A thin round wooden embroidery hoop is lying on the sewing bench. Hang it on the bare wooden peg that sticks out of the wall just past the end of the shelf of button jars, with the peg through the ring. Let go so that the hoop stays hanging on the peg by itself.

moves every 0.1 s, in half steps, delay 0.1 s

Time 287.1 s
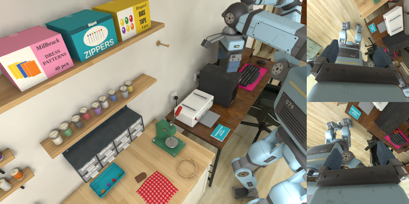C542 R612610501500600500495500600094e698589546 L564600408500600500495500600094e624571330

hold
R500510502498498500500
R501524506494496503500
R502548514487494504500
R502574522479490508500e503586564
R495594521477486508500e498604571
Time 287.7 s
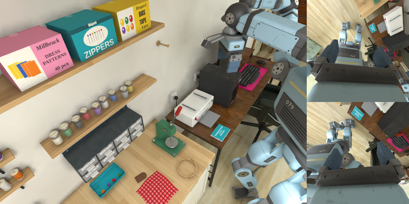C542 R613618502498600493491507599094e698595552 L564599407500600500495500600094e624571330

R490602512477484508500e487612567
R483604497477486508500e481606556
R477602486479486510500e479592542
R472598478483488509500e479570530
R469596473485488507500e473550521
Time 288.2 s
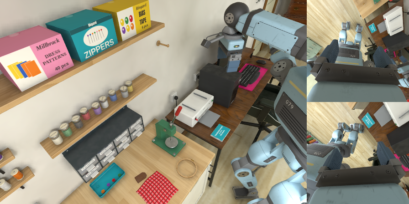C542 R608646503492595471476527593094e694624568 L564599408500600500495500600094e624571330

R464592468487490506500
R461590462489490506500
R458588456491492506500
R457586452493494505496
R455582451495494505500
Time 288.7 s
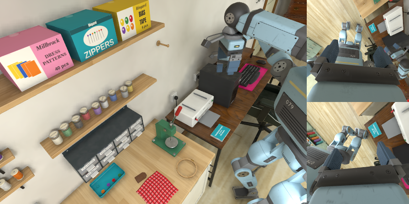C542 R598672492490591459466535587094e681638574 L564599408500600500495500600094e624571330

R455578449497494505492
R454578445498496502500
R454578443500496502496
R454576443500496502500
R455574441501496504496
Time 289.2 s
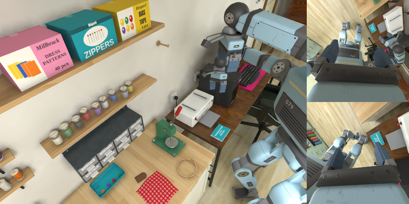C542 R585694477490590457460536584082e654675572 L564600408500600500495500600094e624571330

R457574438503498504500
R457574438504498501496
R457574438504498501500
R457574438506498501496
R459574438506498499500
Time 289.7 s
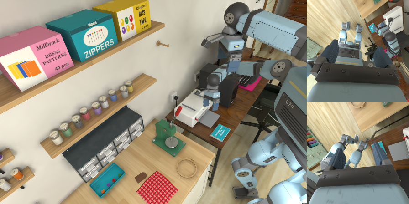C542 R573715459490591459457533584070e635701558 L564600408500600500495500600094e624571330

R459574438506498499496
R459574438508500501500
R461574438508500501496
R461576438508500499500
R461576440510500498496
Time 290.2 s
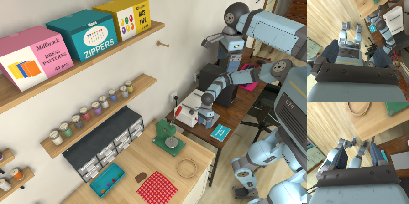C542 R562736442491593466456528586062e621716540 L564599408500600500495500600094e624571330

R463576439510500498500
R465576439510500498497
R465578439512500498500e469532426
R465578439512500498500e471530424
R468580441512502498500e473524423
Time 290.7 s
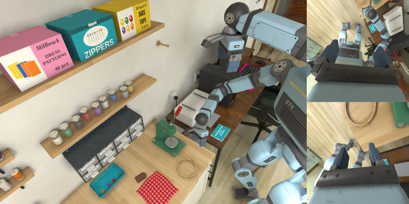C542 R552758424494597476456519588055e611725520 L564599408500600500495500600094e624571330

R470580442512502498500e474518421
R470580442514500498500e476516419
R470580442514500498500
R472582442513502496500
R474584444513502496500
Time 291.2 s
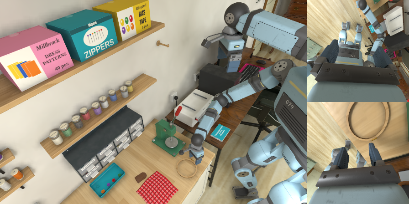C542 R544780407497599488457509590055e603730497 L564599408500600500495500600094e624571330

R477578451513502496500
R481564459511502496500e492504418
R487548470508502499500
R493532481506502499500
R495516493
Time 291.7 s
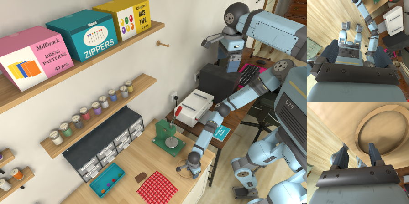C542 R539798395500600499459501591055e600731474 L564599408500600500495500600094e624572330

hold
hold
hold
hold
R500512500
R500524502
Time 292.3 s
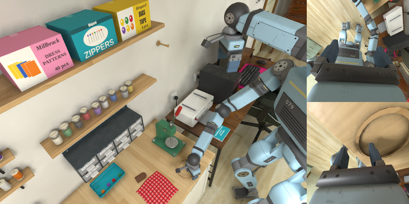C542 R539799394500600500459500591055e599731471 L564599408500600500495500600094e624572330

R500530502
R500530500500500500475
R502522500
R500514500
hold
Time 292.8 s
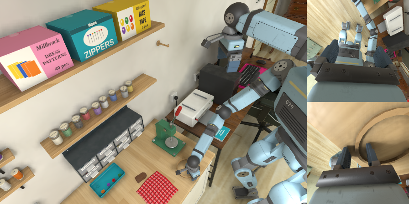C542 R539806394500600500459500591032e600732468 L564599408500600500495500600094e624572330

hold
R500500500500500500470
hold
hold
hold
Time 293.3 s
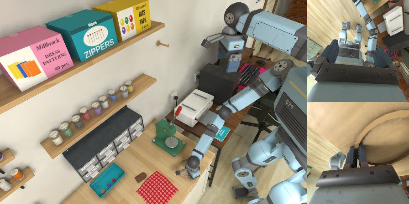C542 R539807394500600500459500591009e601732468 L564600408500600500495500600094e624572330

R500498500
R500482500
R500464500
R500440500e494492521
R500422500e490488522
R500426500e487484520
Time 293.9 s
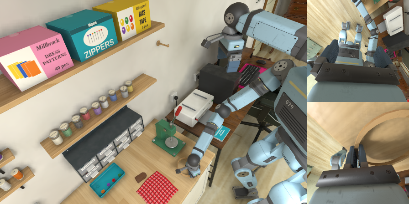C542 R539799394500600500459500591008e599731471 L564600408500600500495500600094e624572330

R500446500e488488514
R498472500
hold
hold
hold
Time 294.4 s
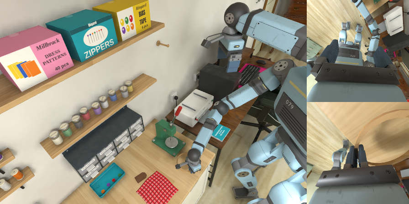C542 R539787394500600500459500591008e597728475 L564600408500600500495500600094e624571330

R507492505501502504500
R513480514501506508500
R519462529500510512500
R527444542499514518500
R531430552500518524500e520504580
